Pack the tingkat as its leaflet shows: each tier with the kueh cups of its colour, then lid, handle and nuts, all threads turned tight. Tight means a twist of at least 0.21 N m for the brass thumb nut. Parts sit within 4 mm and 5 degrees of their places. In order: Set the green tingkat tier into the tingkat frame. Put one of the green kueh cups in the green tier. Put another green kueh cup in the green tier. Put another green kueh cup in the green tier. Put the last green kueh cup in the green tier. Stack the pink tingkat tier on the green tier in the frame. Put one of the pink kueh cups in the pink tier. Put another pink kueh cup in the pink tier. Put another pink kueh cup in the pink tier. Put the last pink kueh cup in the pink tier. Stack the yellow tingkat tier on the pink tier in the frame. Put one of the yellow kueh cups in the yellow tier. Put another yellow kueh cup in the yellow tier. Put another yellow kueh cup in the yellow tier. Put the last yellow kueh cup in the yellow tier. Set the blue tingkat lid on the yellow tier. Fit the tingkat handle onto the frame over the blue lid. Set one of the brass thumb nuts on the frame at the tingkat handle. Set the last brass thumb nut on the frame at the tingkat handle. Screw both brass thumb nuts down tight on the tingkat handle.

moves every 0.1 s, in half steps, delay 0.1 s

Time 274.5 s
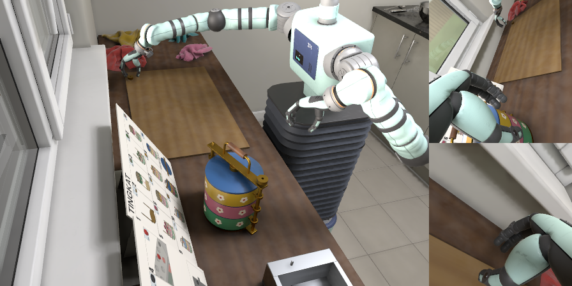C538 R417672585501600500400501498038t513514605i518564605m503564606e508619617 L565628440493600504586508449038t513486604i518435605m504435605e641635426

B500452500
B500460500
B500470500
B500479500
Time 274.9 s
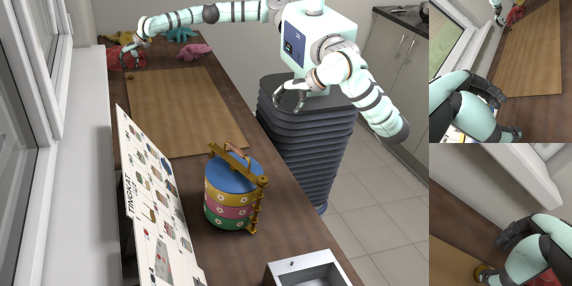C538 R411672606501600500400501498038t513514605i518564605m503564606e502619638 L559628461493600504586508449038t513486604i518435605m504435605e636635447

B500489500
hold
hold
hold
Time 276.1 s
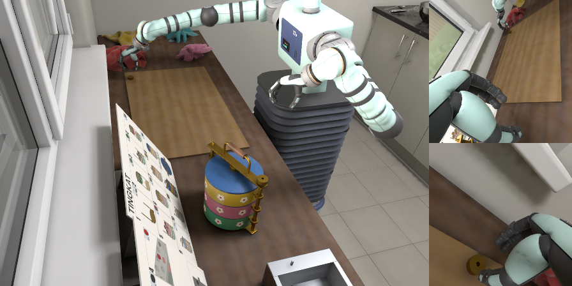C538 R409681611501600500400501498038t513514605i518564605m503564606e501624638 L558629466493600504586508449038t513486604i518435605m504435605e634635452

R502536503
R504528502
R506514501501500502500
R506502501
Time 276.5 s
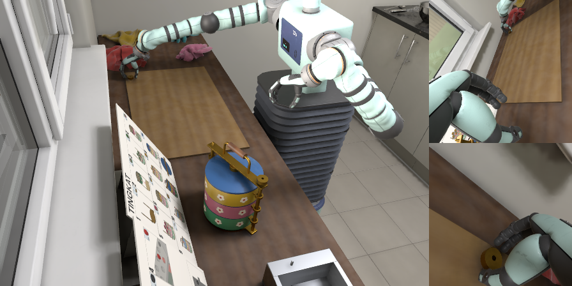C538 R409690611500600499400500499038t513514605i518564605m503564606e502629631 L558628466493600504586508449038t513486604i518435605m504435605e634635452

hold
hold
Rt500504500i500497500m500496500
Rt500506500i500495500m500494500
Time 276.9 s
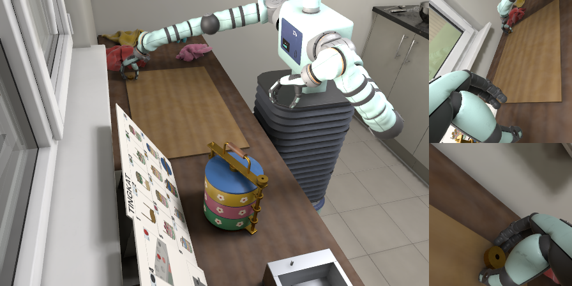C538 R409691611500600500400500499037t513514605i518564605m503564606e502629630 L558628466493600504586508449038t513486604i518435605m504435605e634635452

Rt500506500i500495500m500494500
Rt500505500i500495500m500494500
R505496503t500504500i500495500m500494500
Rt500504500i500495500m500494500
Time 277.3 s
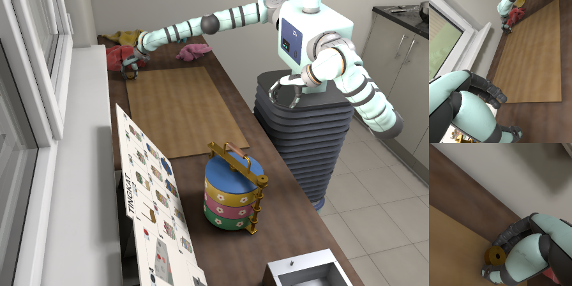C538 R409691611500600500400500499025t513521605i518558605m503557606e502629630 L558629466493600504586508449038t513486604i518435605m504435605e634635452

Rt500501499i500499499m500498499
Rt500507498i500497499m501498498
Rt501513497i499494498m501497498
Rt501515496i499492498m501496498
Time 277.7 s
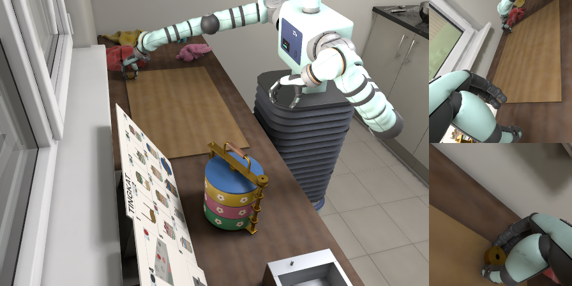C538 R409691611500600500400500499022t513521604i518557605m503555605e502629631 L558629466493600504586508449038t513486604i518435605m504435605e634635452

R504492502
R504478502i500491498m500495498
R504460502m500494498
R507438502500498500500
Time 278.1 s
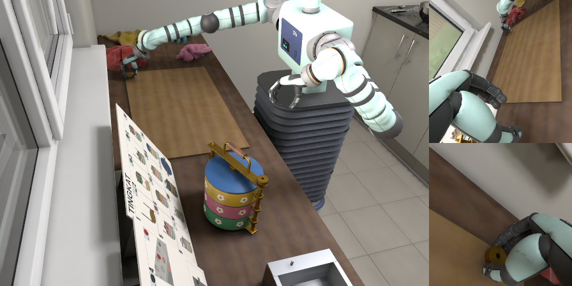C538 R409688611500600500400500499021t513523604i518556605m503556605e502628632 L558629466493600504586508449038t513486604i518435605m504435605e634635452

R509418498
R517406489500490500500
R526404477499482498500e499452541
R536416464499474498500e500456536
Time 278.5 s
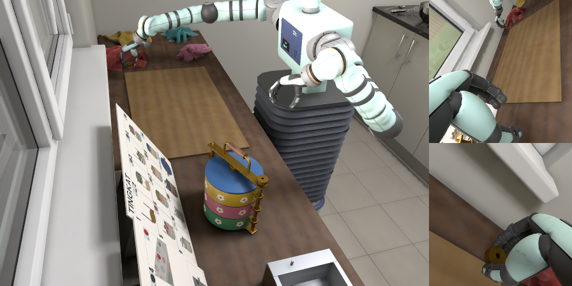C538 R411671609500600500400500494021t513523604i518556605m503555605e501621643 L558628466493600504586508449038t513486604i518435605m504435605e634635452

R544430455500466500500
R546442451500462500500
R546446451499462498500
R547450450499464498500
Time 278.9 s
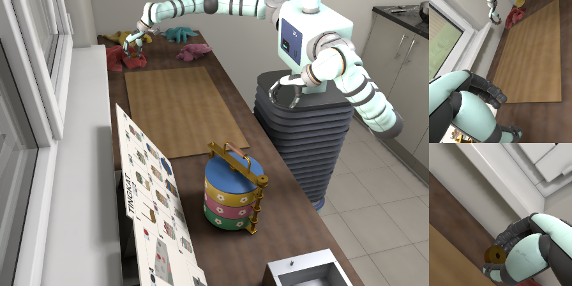C538 R420657599499600501405500469021t513523604i518556605m503555605e501613651 L558628466493600504586508449038t513486604i518435605m504435605e634635452

R547450450499464498500
R546450451499462498500
R545448450499462498500
R545450450499464498500
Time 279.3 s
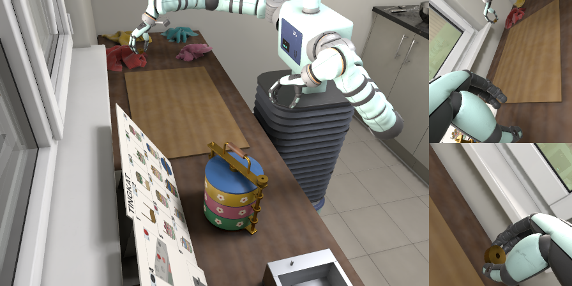C538 R430646588500600500417500444021t513523604i518556605m503555605e501609653 L558628466493600504586508449038t513486604i518435605m504435605e634635452

R546450451500464500500
R546450451500464500500
R546452451499464498500
R546456451497464500500
